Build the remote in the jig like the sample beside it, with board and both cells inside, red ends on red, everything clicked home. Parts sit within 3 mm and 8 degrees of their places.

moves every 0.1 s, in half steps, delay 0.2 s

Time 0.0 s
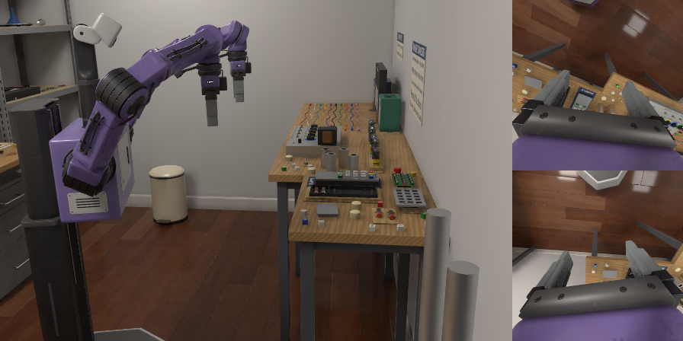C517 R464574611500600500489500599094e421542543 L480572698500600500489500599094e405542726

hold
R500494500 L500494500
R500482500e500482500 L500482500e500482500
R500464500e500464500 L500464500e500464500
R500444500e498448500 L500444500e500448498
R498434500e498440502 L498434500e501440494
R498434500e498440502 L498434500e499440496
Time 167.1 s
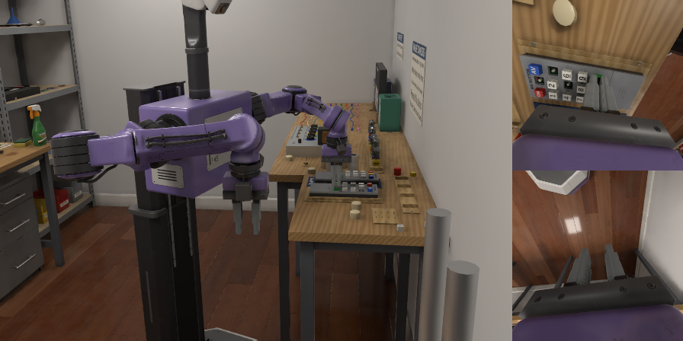C517 R491617515500600500599500490028e409565496 L559638655500600500401500517005e529578733

L500530500e502496500
L500530500e504498497
L500528500e504500497
L500512500e500502500
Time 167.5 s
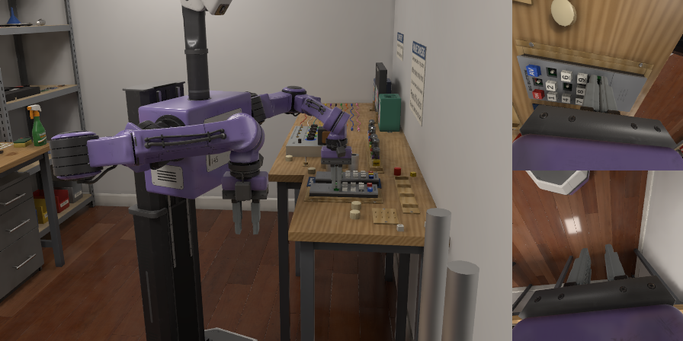C517 R490617515500600500599500490028e409565496 L559640655501600500401501517005e529579733

L500494502e498502500
L502478500e500498500
L506464497e502496500
L513454491e511488492
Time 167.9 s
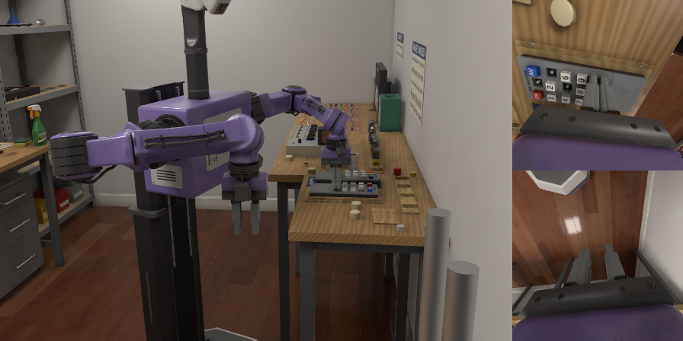C517 R490617515500600500599500490028e409566496 L559640655501600500401501517005e529579733

L520458486e520482486
Re498496500 L527466481e524450479
L534472477e530452476
L543474471e537456468
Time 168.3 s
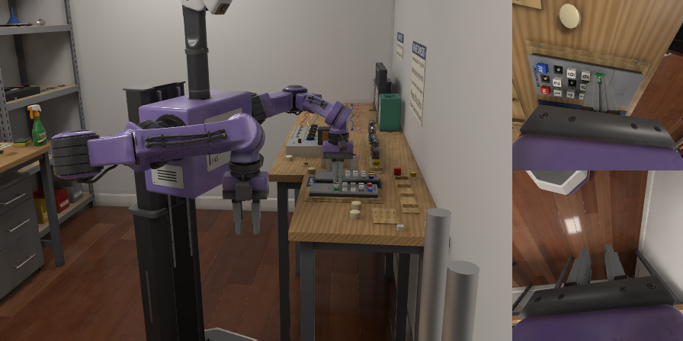C517 R490617515500600500599500490028e409565496 L560634654500600500401500517005e531577732

L553472467e540466466
L554474465e543482459
L565476455500500500523e551496449
L584474439e564504431
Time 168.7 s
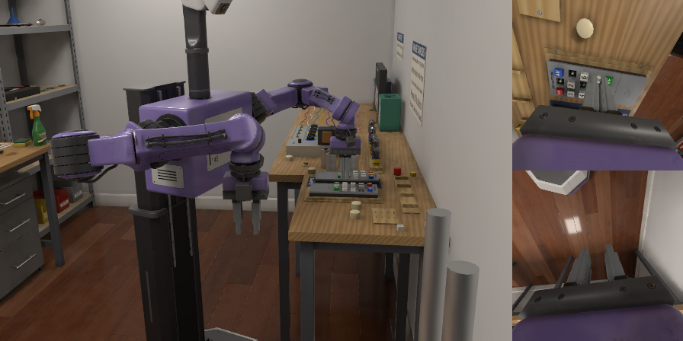C517 R491617515500600500599500490028e409565496 L566630650500600500401500517005e536571728

L603470423e575516412
L615468412e578528397
L617468410e572536390
L612472415e564542388
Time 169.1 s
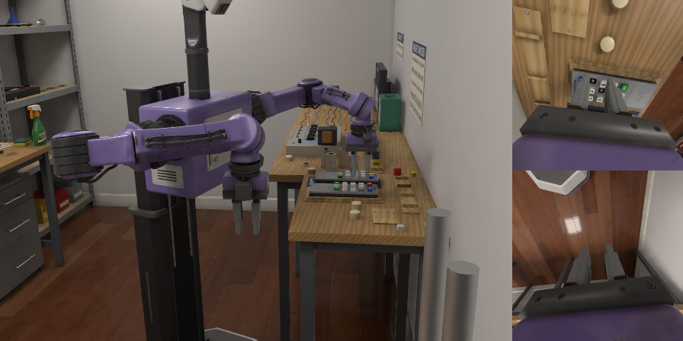C517 R491617515500600500599500490028e409565496 L578626642500600501401500517028e545571718

L598476426e549540397
Re502506500 L578480442e534536414
L554486461e522526437
L530492478
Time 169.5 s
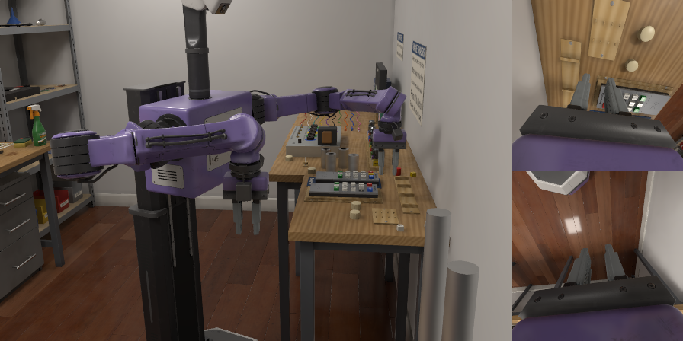C517 R491617515500600500599500490028e409565496 L596621628499600501401499517028e556576701

hold
hold
L502498500
hold
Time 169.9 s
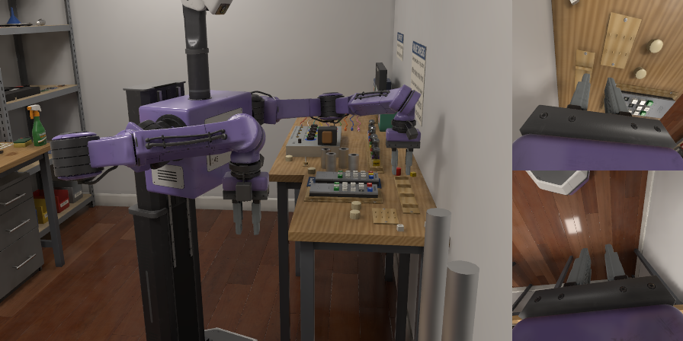C517 R491617515500600500599500490028e409566496 L603620623499600500401499517028e559580693

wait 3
B499500491
B497500474
R498500498 B495500455
L497498496500500500500 B494500442
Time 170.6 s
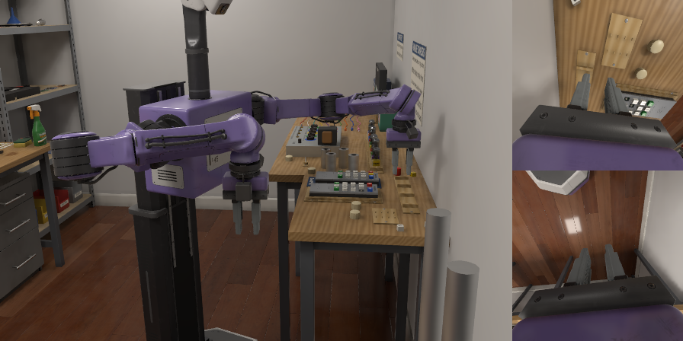C517 R490617515500600500599500489028e408566496 L603620622500600500401500517028e559580692

L497498494 B494500438
R498500500 B494500441
B495500454
B497500472
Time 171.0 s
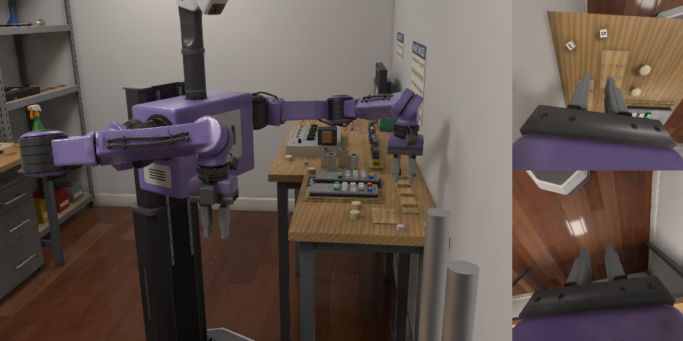C517 R471617510500600500597500475028e387566504 L598620600500600500405500532028e566580676

L503500504
R504500501 L503500506
hold
hold
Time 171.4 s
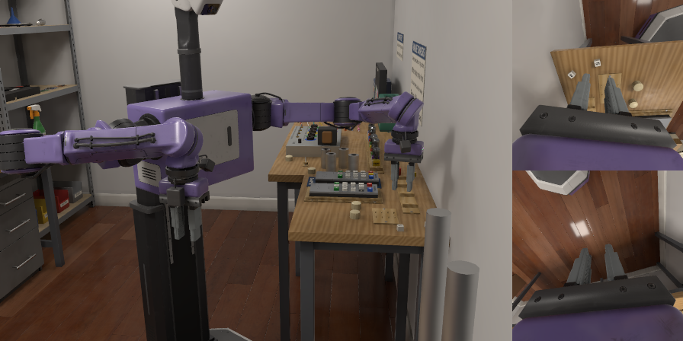C517 R458617509500600500594500466028e374566511 L594620586500600500409500540028e569580665

hold
hold
hold
hold
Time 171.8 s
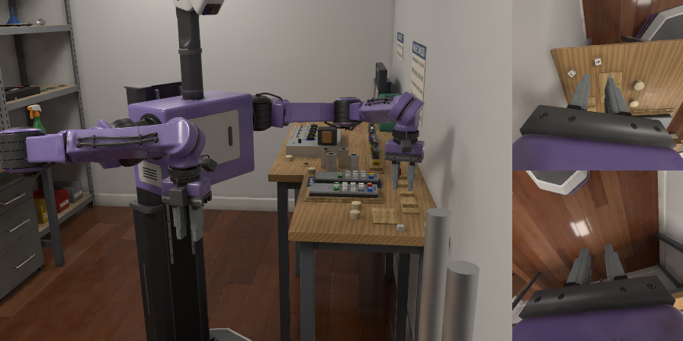C517 R459617509500600500594500466028e375566510 L594620587500600500408500540028e569580666

L500478500
L500452500
L500420500
L498404500500498500500
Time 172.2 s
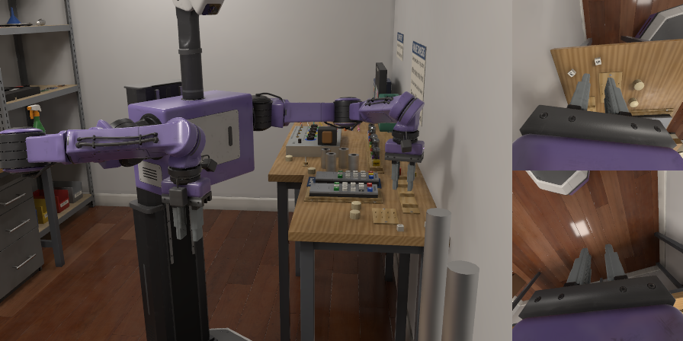C517 R459617509500600500594500466028e375566510 L594619587500600500408500540028e569579666

L498410500500484500500
L500432500502464500500
L500456500502430500500e497464493
L500474500502398500500e495464497
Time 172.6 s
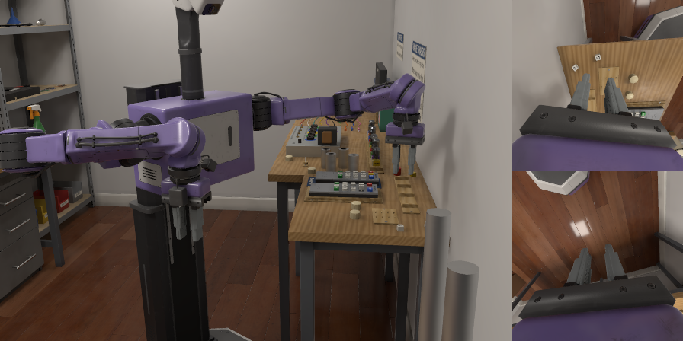C517 R459617509500600500594500466028e375566510 L594608587500600500408500540028e568572664

L500482500502376502500e494462499
L500486502502366502500e494462499
L500488502502364502500e493460497
L500490502504362501500e492464500
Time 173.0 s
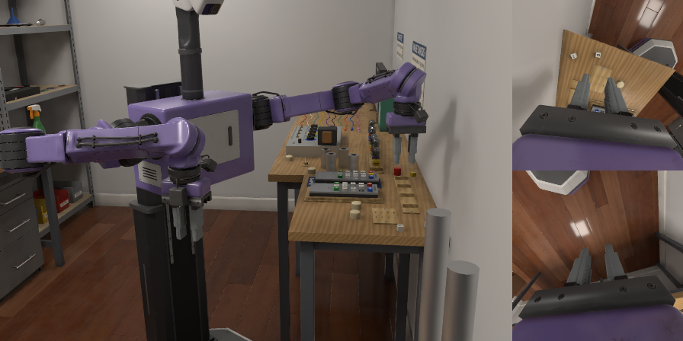C517 R459617509500600500594500466028e375566510 L594601587500600501400500494028e568566663

L498490500502362502500e492462500
L498490500502362502500e492466502
L500490498501362504500e491468504
L500490500501362504500e491468504
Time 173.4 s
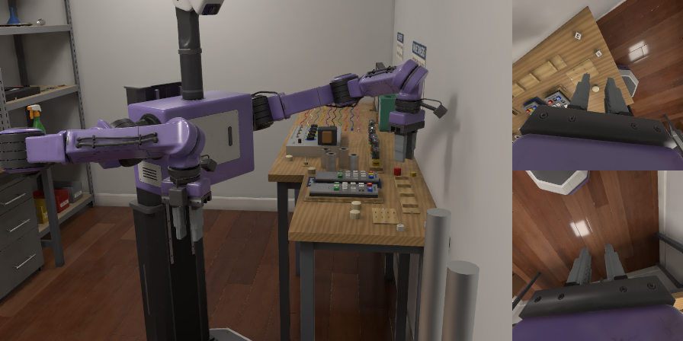C517 R459617509500600500594500466028e375566510 L594599587498600502424500435028e567560663

L500492500501362504500e491470506
L500490498501362504500e489470508
L502492498501362504500e489470508
L502492498498362502500e488470512
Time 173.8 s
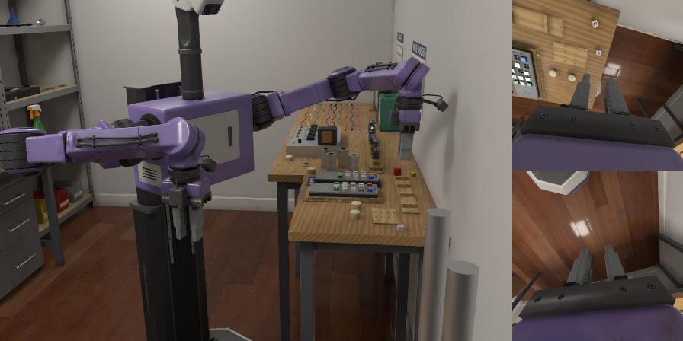C517 R459617509500600500594500466028e375566510 L594597587495600500498500400028e565555664

L502492498498362502500e488470512
L504492499496362503500e487470515
L504490499496362503500e487470515
L506492501496362501500e484468513
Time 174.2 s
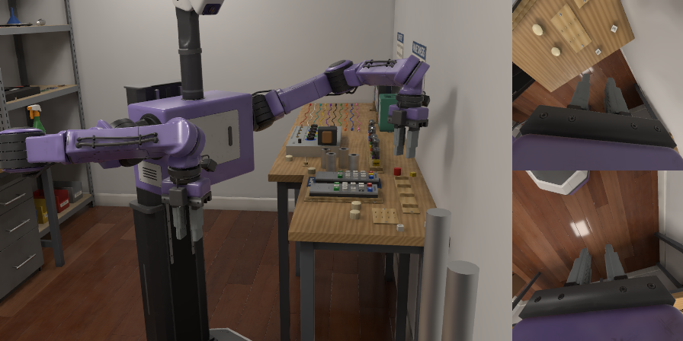C517 R459617509500600500594500466028e375566510 L594596587495600496566500425028e563551665

L506492501496362501500e483466509
L508494500496362501500e483466505
L510496500496362501500e482464500
L511500502498362498500e480462494
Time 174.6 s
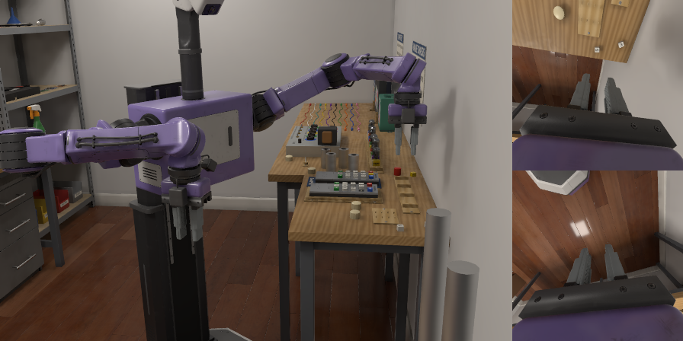C517 R459617509500600500594500466028e375566510 L595595587500600492600500491028e561546668

L511502502498362498500e477460488
L511506504498362498500e474458483
L509506504497362496500e473458475
L509508504497362496500e469456467
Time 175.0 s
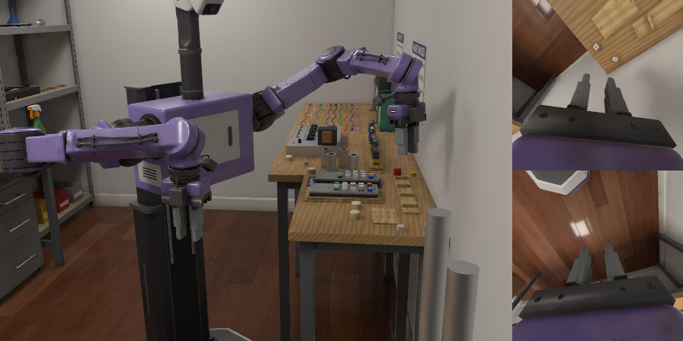C517 R459617509500600500594500466028e375566510 L597595587506600492579500561028e558540667

L509508504499362496500e468458459
L509512506499368496500e471462455
L513526506500400498500
L519544504500438498500
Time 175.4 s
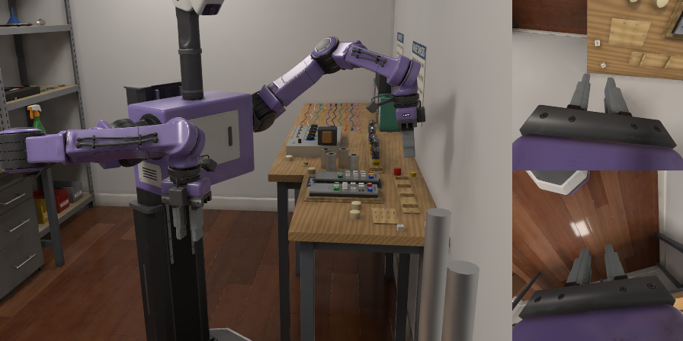C517 R459617509500600500594500466028e375566510 L598596587512599498517500599028e554533663

L534578506
L544610508e531546482
L555638510e541562480
L561656509e546576475
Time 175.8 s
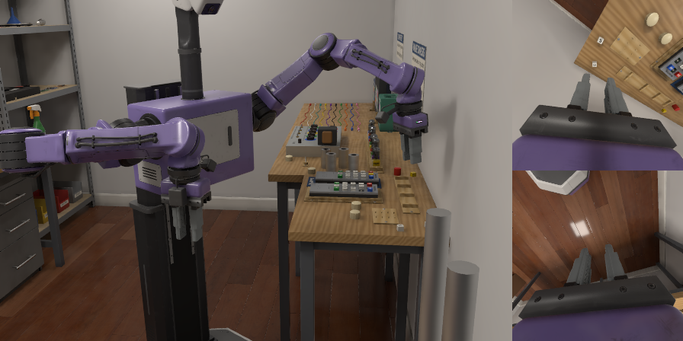C517 R459617509500600500594500466028e375566510 L601602588512599504473500596028e552532657

L561660509e543580471
L555654510e539582470
L540628508
L525598505
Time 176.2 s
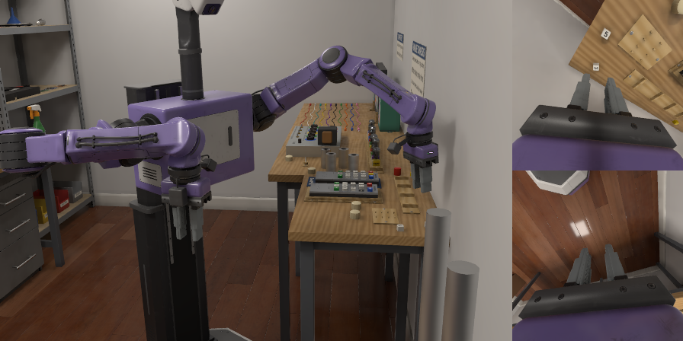C517 R459617509500600500594500466028e375566510 L610624589512599504472499596028e559542653

L513560502
hold
hold
hold
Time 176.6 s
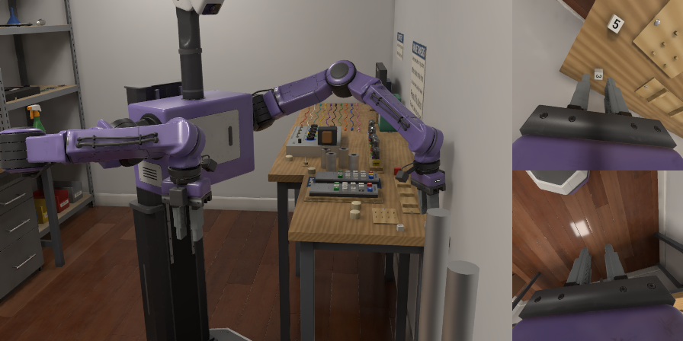C517 R459617509500600500594500466028e375566510 L615642590512599504472499596028e563552649

hold
L498510502
L499518504500498500500
L499522504
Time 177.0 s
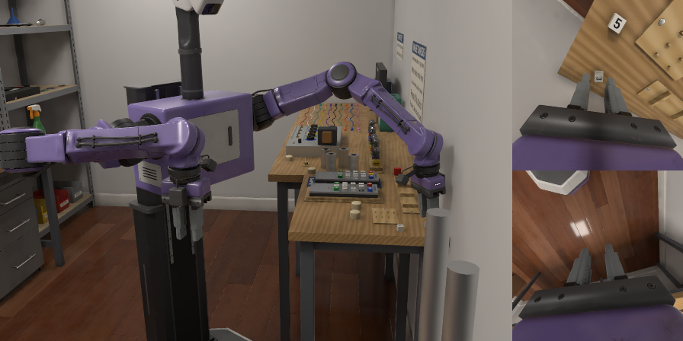C517 R459617509500600500594500466028e375566510 L615643590512599504472500596028e563552649

L498518502
L500512500
L500506500500500500472
hold
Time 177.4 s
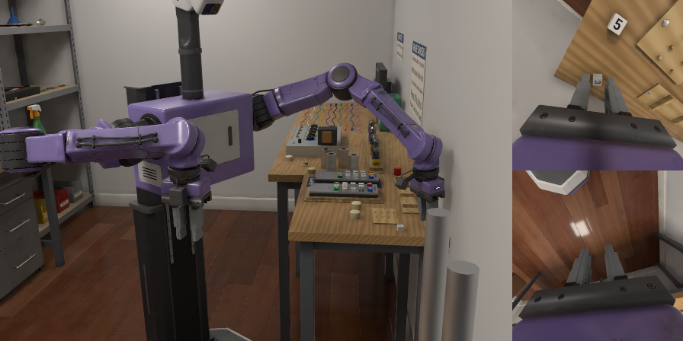C517 R459617509500600500594500466028e375566510 L615646591512599504471500596028e563553648

hold
hold
L500496500
L498480502
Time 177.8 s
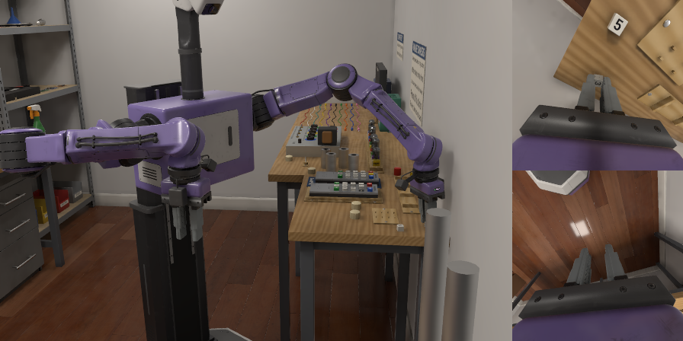C517 R459617509500600500594500466028e375566510 L615647591512599504471500596015e563554648

L495462507500502500500
L487446525500516500500
L474442546500534500500e495462580
L458450577500562500500
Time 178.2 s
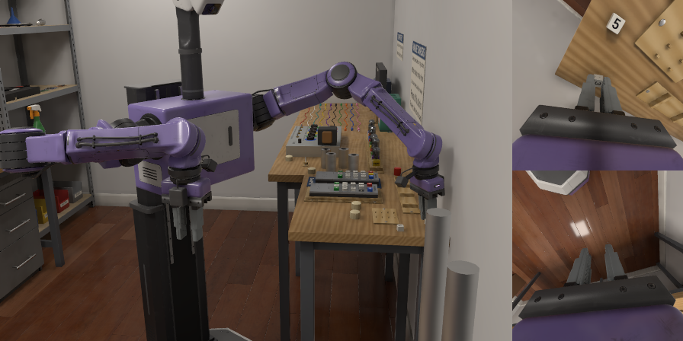C517 R459617509500600500594500466028e375566510 L615643591512599504472500596015e563552649

L443462603500588502500
L433474617500612502500e483508687
L428480620500628502500e475544698
L425486618500636500500e465582698
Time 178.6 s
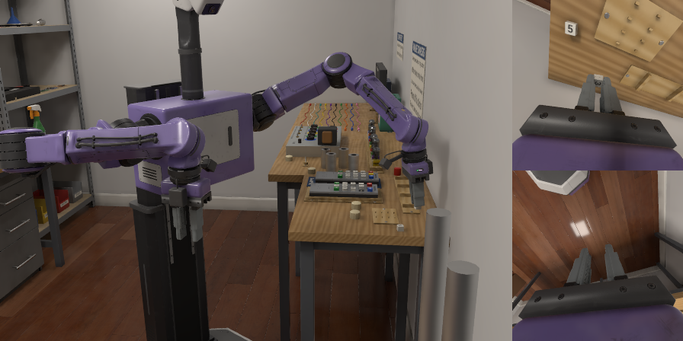C517 R459617509500600500594500466028e375566510 L610636601513599500498500600015e562546665

L427488616500636500500e453622688
L431492605502628500500e446664663
L434494592502618500500e441710628
L436494590502612500500e432714589
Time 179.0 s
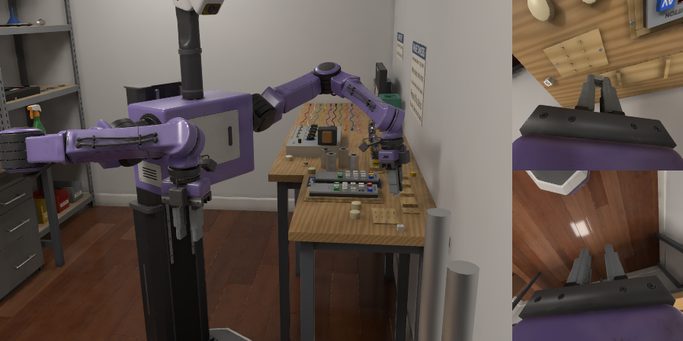C517 R459617509500600500594500466028e375566510 L597633622510599490569500573015e556556697

L435494604502612500500e411698568
L432500623504606499500
L438512620504588499500
L450526599504564499500
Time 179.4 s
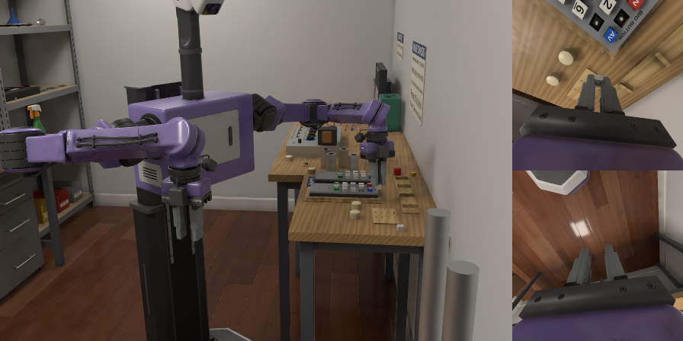C517 R459617509500600500594500466028e375566510 L587632636502599486598500519015e546588714

L467536563504538501500
L484538534
L493528516
hold
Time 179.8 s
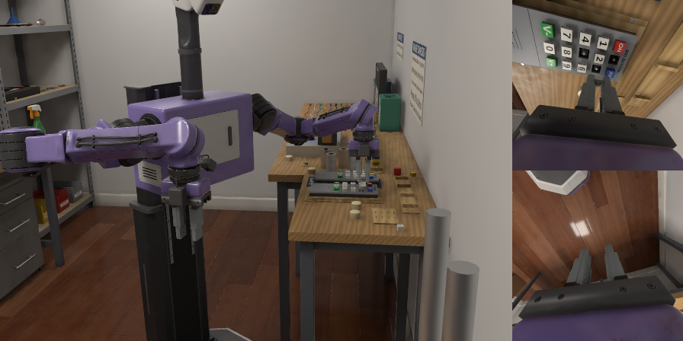C517 R459617509500600500594500466028e375566510 L579635650498599486599499485015e531606720

L498504502500500500500
hold
L500500500
hold
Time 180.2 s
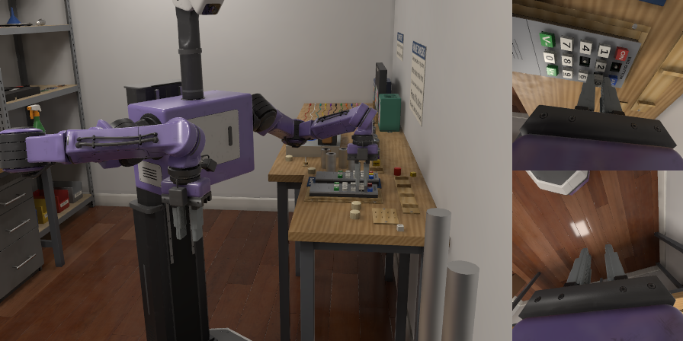C517 R459617509500600500594500466028e375566510 L579638651498599487599500483015e529608720

hold
L500502500
L500506500e497512496
L500510500
L500512500
L500510500
hold
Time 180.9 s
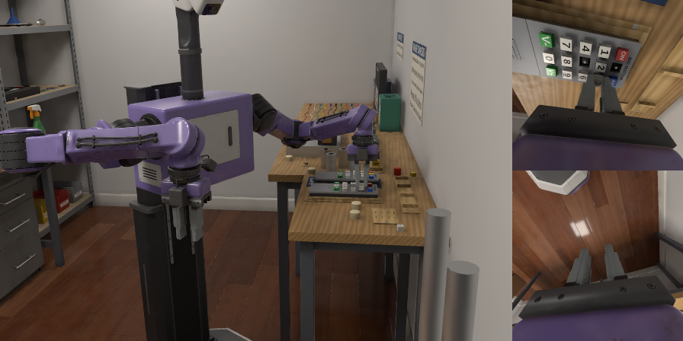C517 R459617509500600500594500466028e375566510 L579638651498599487599500483015e528609720

L500504500
hold
hold
hold
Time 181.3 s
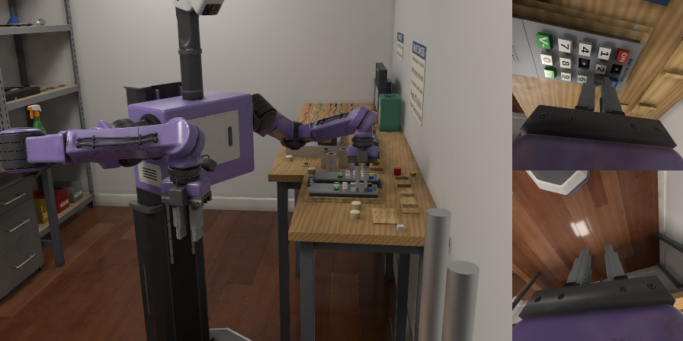C517 R459617509500600500594500466028e375566510 L579640651498599487599500483015e528610719

L500500500500500500510
L500500500500500500505
hold
hold
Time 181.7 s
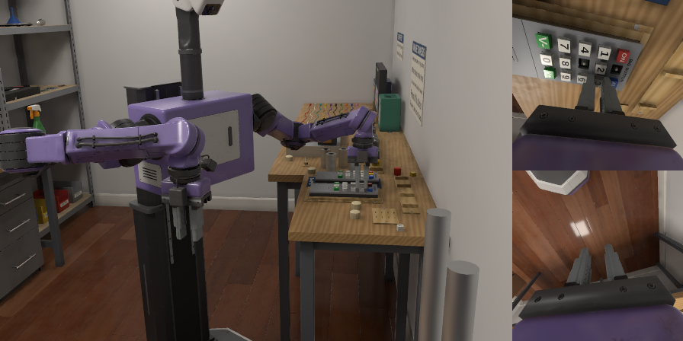C517 R459617509500600500594500466028e375566510 L579640651498599487599500483024e528610719

L500498500502500500500
L500494500508500498500
L500490500516500497500
L500492500520500496500
L500494500520500496488
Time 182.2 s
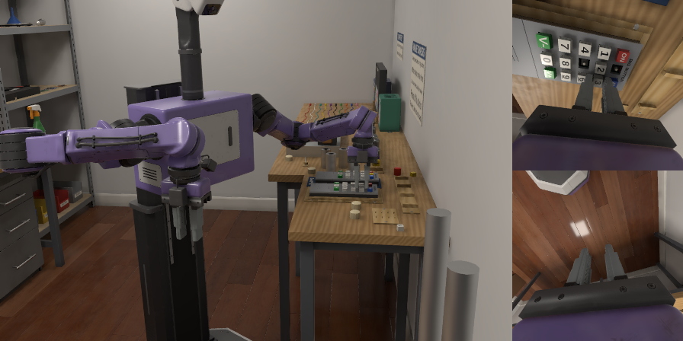C517 R459617509500600500594500466028e375566510 L579640651498599488599500483020e528609720

L500498502514500497500
hold
hold
L500502500
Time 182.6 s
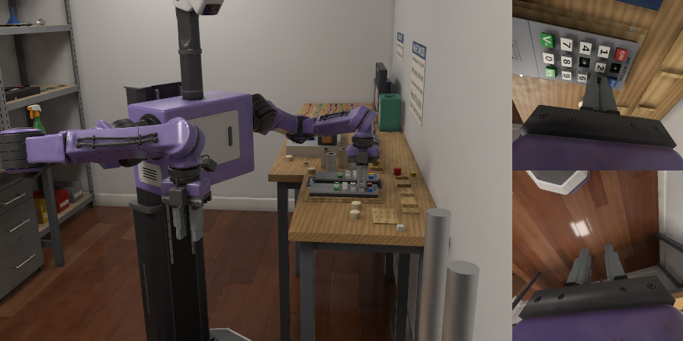C517 R459617509500600500594500466028e375566510 L579639651500600498599500483005e533603720

L500512498
L500522498
L498532500
L500532500
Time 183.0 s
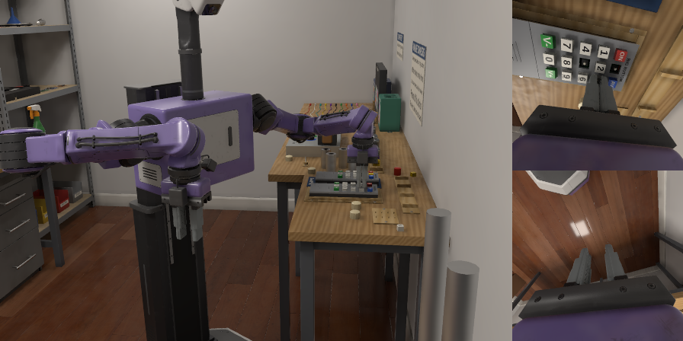C517 R459617509500600500594500466028e375566510 L579639652500600500599500483005e533602720

L498534500
L500526500
L500508502e498506498
L500490502e504496499
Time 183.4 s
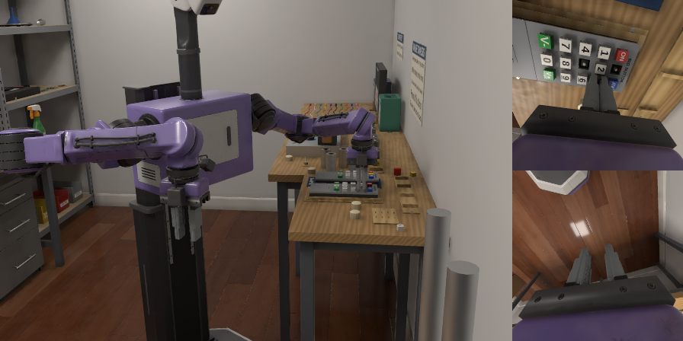C517 R458617509500600500594500466028e375566510 L579640651502600499599498483005e533603720

L503472506e504490501
L513458514500494500500e507484503
L531454533498482500500
L553464553496462501500
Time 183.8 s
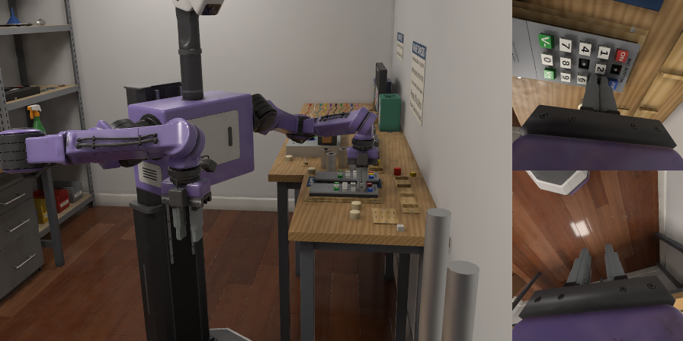C517 R459618509500600500594500466028e375566510 L579640652500600500599500483005e533603720

L582482578494438501500
L600496597492416500522e488510502
L608506605489400498500e488514500
L608510605489390496500e493514497
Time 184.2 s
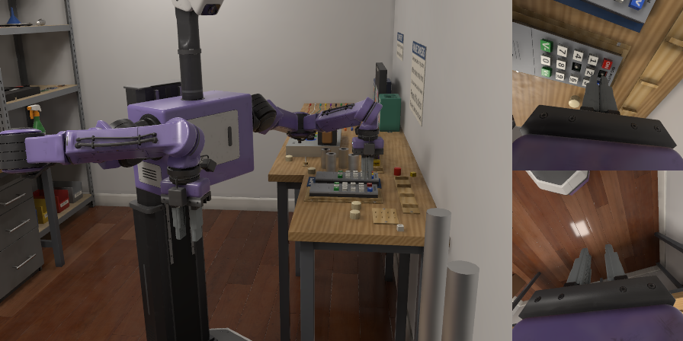C517 R459617509500600500594500466028e375566510 L586633658500600498600500499005e533601721

L608512603491384494500e501508496
L607512601492382491500
L608512603492382489500
L608512605493382487500e519490492
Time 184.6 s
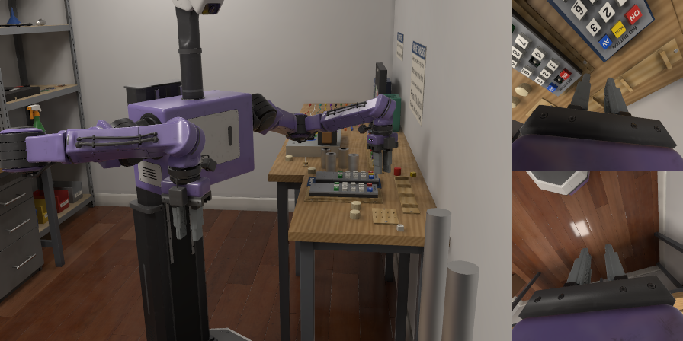C517 R459617509500600500594500466028e375566510 L602634674503600493585501553027e532603721

L613512610495384487500e528480488
L615514612497390486500e540468484
L611520609500404488500e546454483
L598526597500422490500e546438485
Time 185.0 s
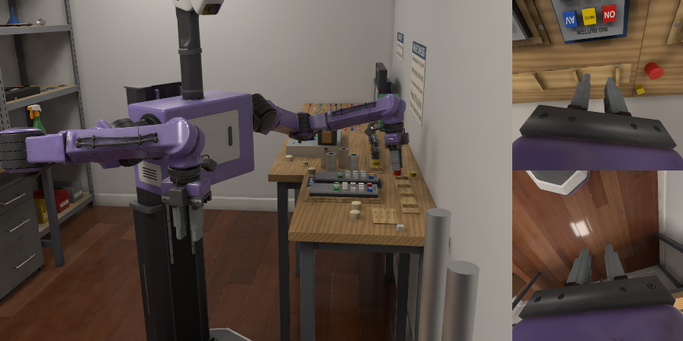C517 R459617509500600500594500466028e375566510 L619636691512599494537501593027e535601720

L571532574502448491500e538448486
L546532548e521460492
L523522526503488495500e511484494
Le506496497
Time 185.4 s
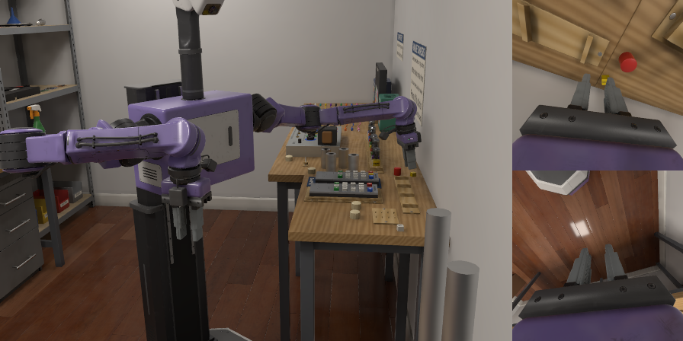C517 R459617509500600500594500466028e375566510 L635640706518598500492501600027e542593717

hold
hold
hold
L500510498500502500500
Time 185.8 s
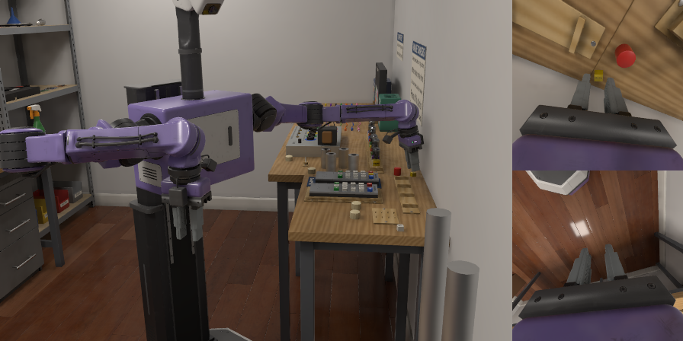C517 R459617509500600500594500466028e375566510 L637643710519598503487500599027e543591716

L498518500
L498522500500504500500
L498518500
L500512500
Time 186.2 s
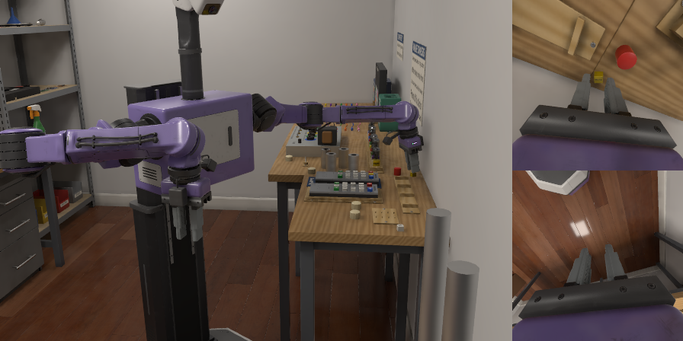C517 R459617509500600500594500466028e375566510 L637644709519598503487500599027e543591716

L500506500500500500473
hold
hold
hold
